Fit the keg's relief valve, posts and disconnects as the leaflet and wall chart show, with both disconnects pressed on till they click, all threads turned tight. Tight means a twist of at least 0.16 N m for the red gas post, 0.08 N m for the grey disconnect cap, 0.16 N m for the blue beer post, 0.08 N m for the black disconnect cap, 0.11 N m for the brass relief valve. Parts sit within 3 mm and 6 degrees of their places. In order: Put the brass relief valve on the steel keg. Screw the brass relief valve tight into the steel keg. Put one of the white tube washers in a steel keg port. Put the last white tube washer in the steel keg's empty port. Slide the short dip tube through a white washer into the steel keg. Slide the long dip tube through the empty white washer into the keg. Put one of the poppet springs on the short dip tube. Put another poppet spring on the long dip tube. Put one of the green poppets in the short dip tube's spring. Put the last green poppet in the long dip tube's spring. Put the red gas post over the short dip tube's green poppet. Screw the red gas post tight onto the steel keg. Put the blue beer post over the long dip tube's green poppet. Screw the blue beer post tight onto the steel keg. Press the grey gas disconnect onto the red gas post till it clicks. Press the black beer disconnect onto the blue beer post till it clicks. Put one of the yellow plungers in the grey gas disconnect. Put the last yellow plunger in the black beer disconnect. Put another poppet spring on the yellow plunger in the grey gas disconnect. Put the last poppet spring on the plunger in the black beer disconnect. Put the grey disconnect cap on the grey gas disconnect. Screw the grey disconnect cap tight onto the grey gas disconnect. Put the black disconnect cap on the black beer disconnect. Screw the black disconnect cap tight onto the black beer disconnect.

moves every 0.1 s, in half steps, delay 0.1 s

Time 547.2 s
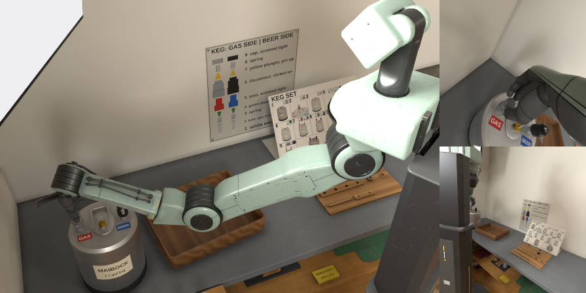C540 R383760490501600500453500588031t518529649i531578650m508579650r487550568e483730461

R500500500499428501500t501502500i500502500r500499506
R499500501499426501500r500499507
R501500501499424501500r500499507
R501500501499424501500t501501500r500500505
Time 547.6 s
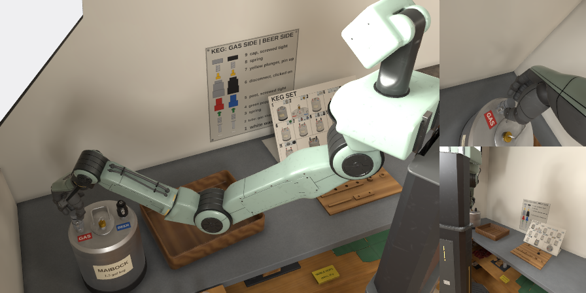C540 R383760490500600501413500549031t519531649i531580650m508580650r487548576e489738467

R500500503497424500500r500500503
R500500503497424500500
R499500501497426500500r500500501
R500500500497426500500
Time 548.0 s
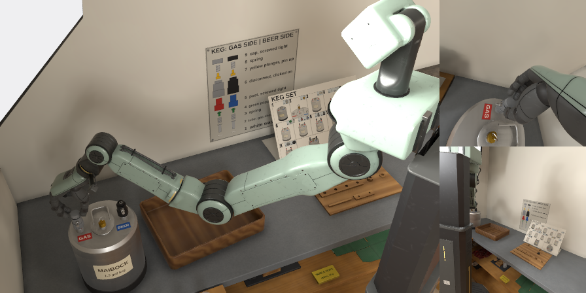C540 R383760490500600501400500492030t519531649i531580650m508580650r487548579e489736477

R500500500497430500500
R501500501497438500500
R501498501497444500500
R500498500499446499500t500501500i500499500m500499500
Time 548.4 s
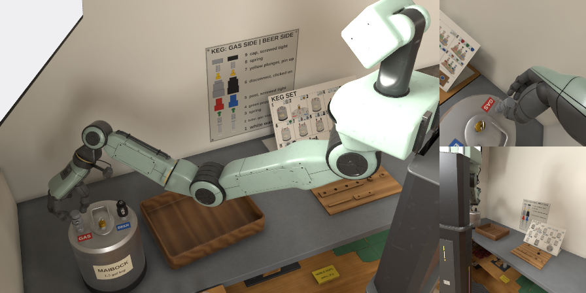C540 R383760490500600501413500450030t519531649i531580650m508580650r487549580e486729483

R501498501499460499500t500504500i500495500m500496500
R501500501499480499500t500505500i500494500m500495500
R500500500t500505500i500494500m500495500
Rt500499500i500499500m500495500
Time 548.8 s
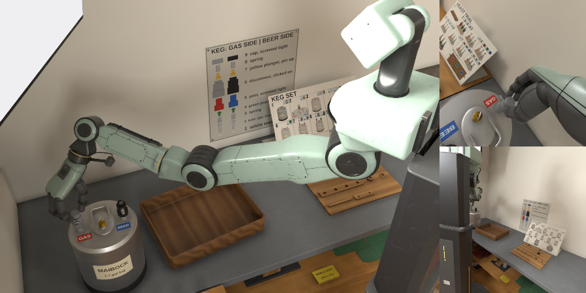C540 R383760490501600500428501430022t520534649i531576651m508575650r487549580e481717487

Rt500499500m500495500
Rt500505499i499496499m500499499
Rt501511498i499494499m500498499r500500498
R501500501500514500500t501510498i499495499m500499499r500500496
R500500500500534500500m500498499
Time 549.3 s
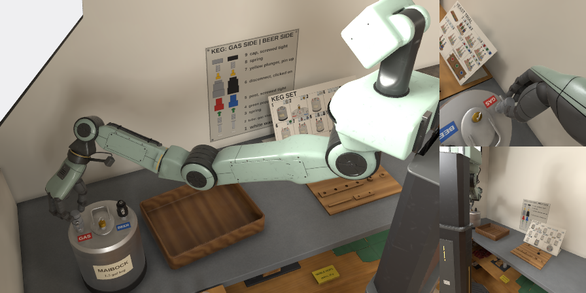C540 R383760490501600500425500434021t519535649i531575651m508574650r487549577e482719486

R501500499500546500500t501510497i499494498m500497498r500500496
R501500499500550500500t501511497i499493498m500496498r500500497
R500500500501558501500t502513497m500495498r500500497
R500500500501566501500t503514497i499492498r500501497
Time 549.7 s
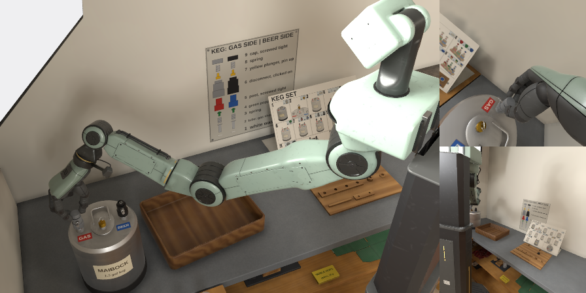C540 R383760490500600499408500462020t519535649i531574650m508574649r487549574e486729483

R499500499500572500500r500501497
R499500499501576499500r500501497
R499500499501576499500r500501497
R499500499503576500500
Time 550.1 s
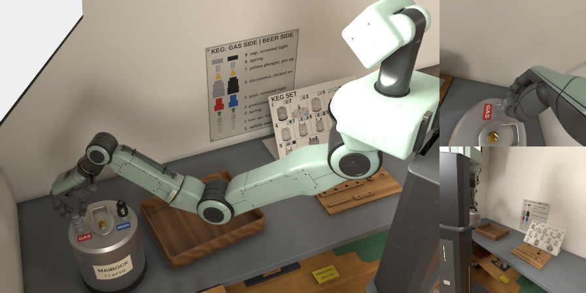C540 R384760490500600499403501524019t519535649i531574650m508574649r487550569e490739472

R499500499503576500500
R499500499501576499500r500501499
R497500500501576499500
R497500500504576498500
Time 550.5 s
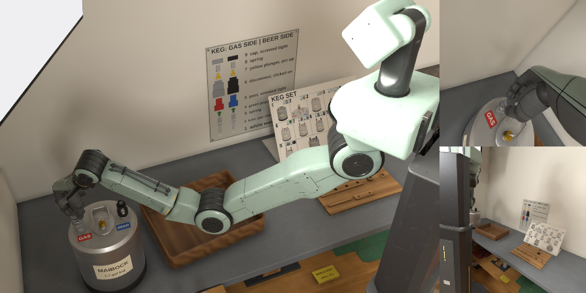C540 R384760490500600498427501568019t519535649i531574650m508574649r487551568e488737466

R499498499504568498500
R499498499501558499500
R497498500501554499500
R497498500501550499500t503510498i499495499m500497499
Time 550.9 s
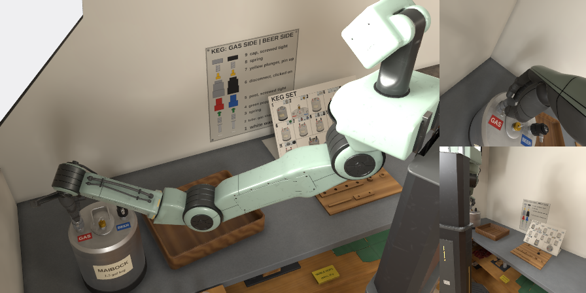C540 R384760490500600499474501596019t518535649i531573650m508574650r487551567e479724459

R497498500501532499500t501503500i500499500m500499500
R497500500501514499500t501500500i500501500m500501500
Rt501500500
R500500500500496500500t501500500i500502500
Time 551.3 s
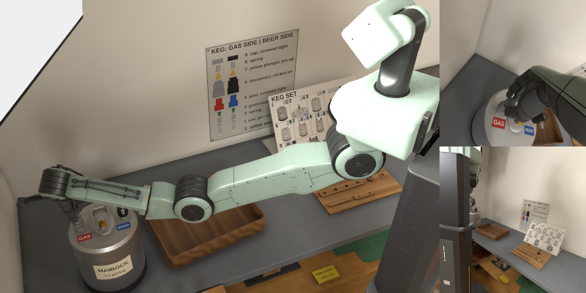C540 R383760490500600500489500599022t518533649i531574651m508575650r487551567e476717458

R500500500500476500500t501499500m500501500
R500500500500456500500t501497500i500504500m500503500
R500500500500448500500t501495499i500506499m500506499r500499504
R501500501500444500500t501498499r500499506
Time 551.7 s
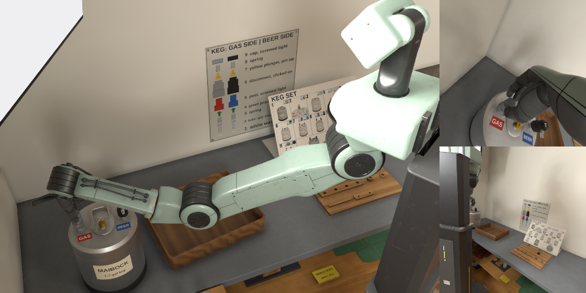C540 R383760490500600500467500594027t519531649i531577651m508577650r487551568e479724459

R501502501500436500500t501501499m500503500r500499506
R501502501499428501500t500502500i499500500m500500501r500499506
R500500503497424500500r500499506
R501500501497424500500r500499505
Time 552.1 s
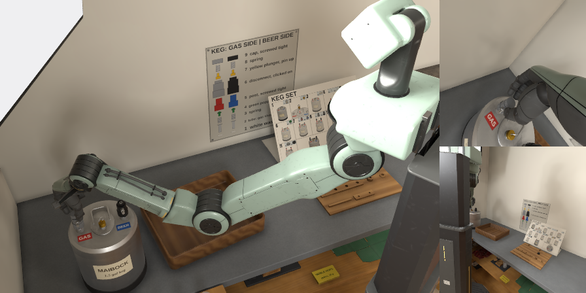C540 R383760490500600500424500565031t519531649i531581650m508581650r487549576e487736464

R500500500499426501500
R499500501499424501500
R499500501497424500500
R501500501497426500500
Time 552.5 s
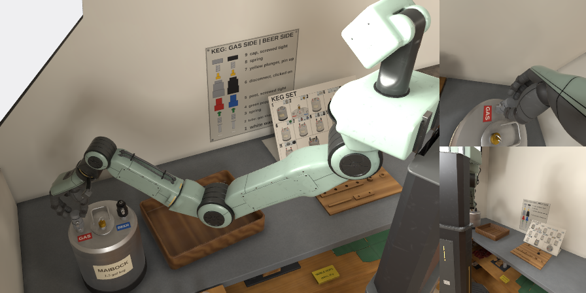C540 R383760490500600501400500505030t519531649i530580650m508581650r487549580e490738475

R501500501497428500500
R500500500497430500500
R500498500497438500500
R501500501499444499500
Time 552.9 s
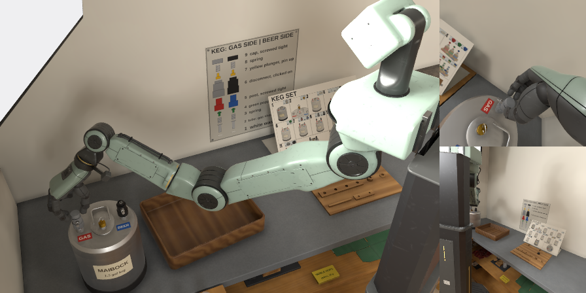C540 R383760490499600501409500458030t519531649i530580650m508581650r487549580e487731481

R500500500499448499500t500501500m500499500
R500498500499464499500t500505500i500496500m500495500
R501498501499482499500m500495500
Rt500505500i500496500m500495500
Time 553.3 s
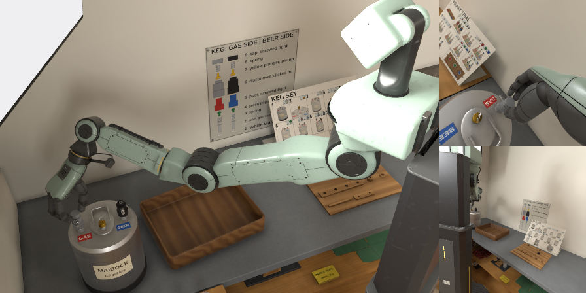C540 R383760490500600500428501431024t519534649i530578650m508577650r487549580e481717487

Rt500499500i500496500m500495500
R499500499500516500500i500501500m500494500
R500500500500538500500t500506499i500499500m500498499
R503500500500548500500t501513497i500497499m500498498r500500497
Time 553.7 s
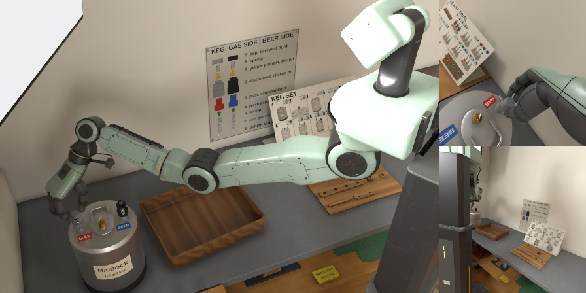C540 R383760490500600500422500437023t519533649i531577650m508573651r487549580e482719486

R501500499500550500500t502517496i499494498m500497497
R499500499500558500500t503514496m499495497r500500496
R499500499500568500500i499494499m499494498r500500497
R500500497500572500500r500500497
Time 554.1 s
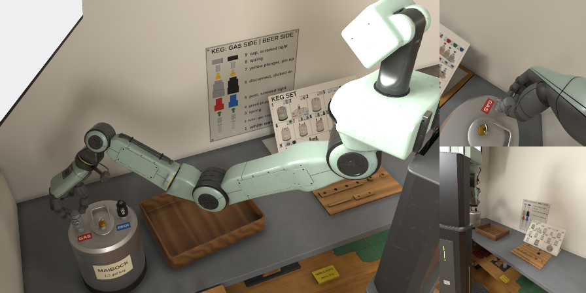C540 R384760490500600499402500482019t519536648i531576650m508574649r487549575e489735479

R497498497503574500500r500500497
R497500497503576500500i499494498r500501497
R497500497503576500500r500501497
R497498497501576499500
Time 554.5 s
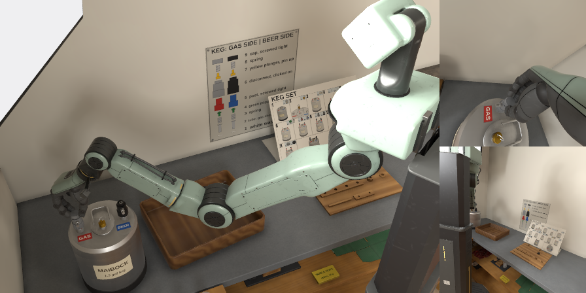C540 R384760490500600499405500532019t519536648i531575650m507573649r487549572e490739472

R497498497501576499500r500501497
R496498499503574500500
R496498499503574500500
R496498499503568500500r500501498
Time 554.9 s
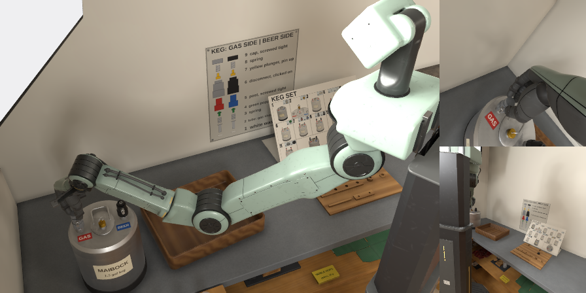C540 R384760490500600499439501579019t518536648i531575650m507573649r487551569e487735464

R496498499501560499500
R496498499501554499500
R497498500501546499500t503509498i499497499m500497499
R497498500501530499500t501502500i500499500m500499500r500500501
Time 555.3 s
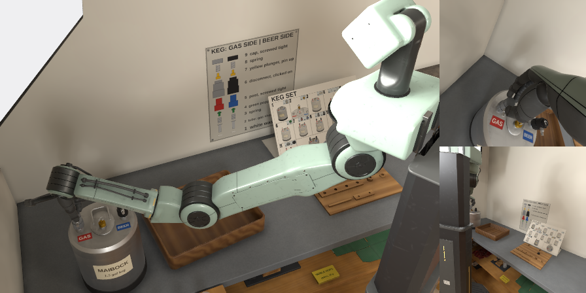C540 R384760490500600499479501598019t518536648i531575650m507573650r487552567e479723459

R497498500501514499500t500499500i500501500m500501500
R497498500
R497500500500494500500t501500500i500501500m500501500
R497500500500472500500t501500500i500502500m500501500
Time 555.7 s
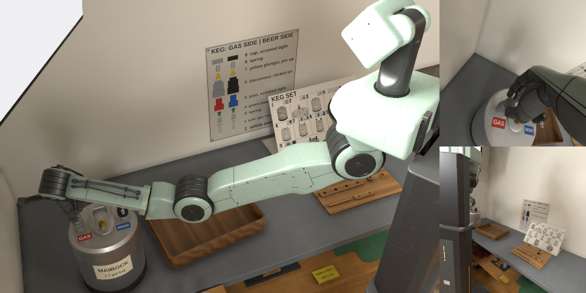C540 R383760490500600500489500599023t517533649i530576650m507574650r487552568e476717458

R500500500500456500500t501497500i500504500m500503500
R501500501500450500500i500503500m500504499
R501500501500444500500
R501502501499432501500t501500500m500503500r500498504
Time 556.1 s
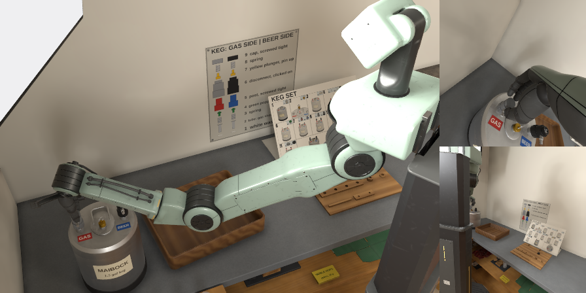C540 R383760490501600500456500590029t518531649i531579650m507578649r487552568e481727460

R500502500499426501500t501501500i500501500r500499506
R501500501500426500500t501501500m501501501r500499506
R500500500499426499500m501501500r500499506
R500502500497424500500r500498505
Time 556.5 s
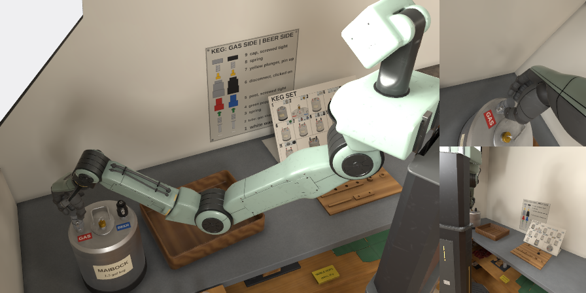C540 R383760490501600501411500546030t519531649i531580650m508580650r487550575e489738468

R500500503497424500500r500499504
R500500503497426500500
R499498501497426500500
R500500500497426500500r500500501
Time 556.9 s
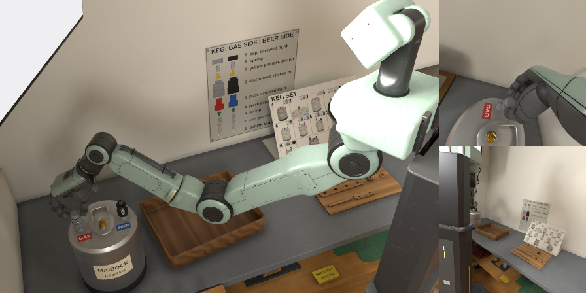C540 R383760490500600501401501489030t519531649i531580650m508581650r487549579e489736477

R500500500497432500500
R501500501497440500500
R501498501497444500500
R500498500496448499500t501502500m500499500
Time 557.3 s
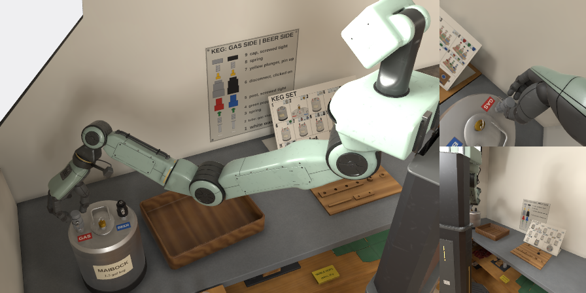C540 R383760490500600501417500443030t519531649i531580650m508581650r487548580e484725484

R500498500499466499500t501505500i500496500m500496500
R503500500499484499500t500505500
R501500499t500500499i500496500m500495500
R500498500500498500500t500499500i500496500m500495500
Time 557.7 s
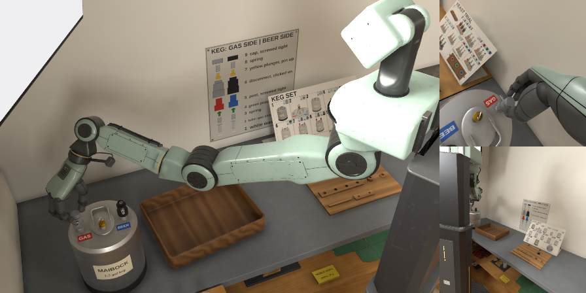C540 R383760490500600500428500430023t519534649i531577650m508577650r487548580e481717487

Ri500495500
Rt500501500i500499500m499500500
R500500500500504500500t501506499i499498499m500498499r500500498
R501500501500520500500t501511497i499497498m500496498r500500496
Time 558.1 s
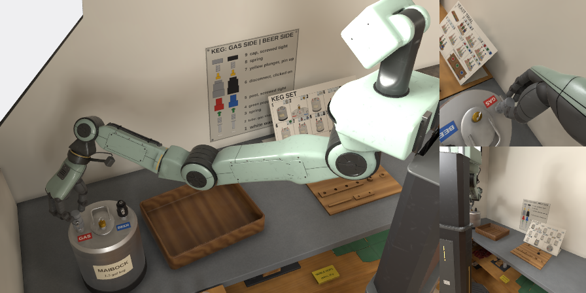C540 R383760490500600500428500430023t519533649i531575650m508575650r487548580e481717487

R500500500500538500500t501512497i499495498m500495498
R500500500500546500500i499494498r500500496
R501500499500550500500t501511497i499493498m500495498r500500497
R499500499500560500500r500500497
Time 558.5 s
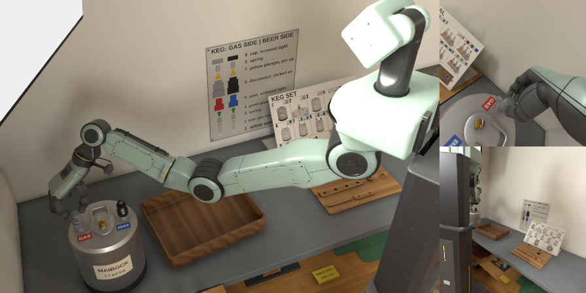C540 R383760490500600499409500458020t519535648i530575649m508574649r487549574e487729483

R499500499500568500500r500501497
R500500497503572500500
R499500499503574500500i499494499r500501497
R499500499501576499500
